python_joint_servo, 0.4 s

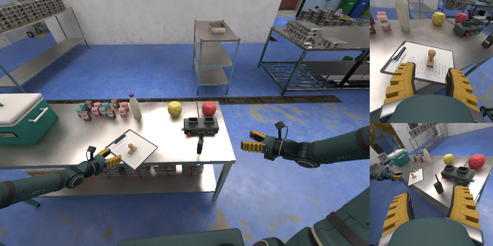R joints 49 21 7 128 76 57 35, 460 -299 279, 64 69 -32, 67 -71 -21, 70. L joints 70 58 38 110 84 22 3, 553 322 101, 75 -52 -41, -57 -82 -1, 57. Torso joints 113. Camera 90 -7 772, 70 -6 -71, -9 -100 0
right.servo_j([0.850, 0.360, 0.127, 2.232, 1.326, 0.987, 0.603])
right.gripper.move(0.070)
left.servo_j([1.226, 1.012, 0.671, 1.922, 1.459, 0.381, 0.050])
left.gripper.move(0.057)
torso.move(0.113)

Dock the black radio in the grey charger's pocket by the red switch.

right.servo_j([0.687, 0.576, 0.139, 2.050, 1.199, 0.800, 0.584])
right.gripper.move(0.069)
left.servo_j([1.245, 0.953, 0.651, 1.954, 1.398, 0.428, 0.127])
left.gripper.move(0.087)
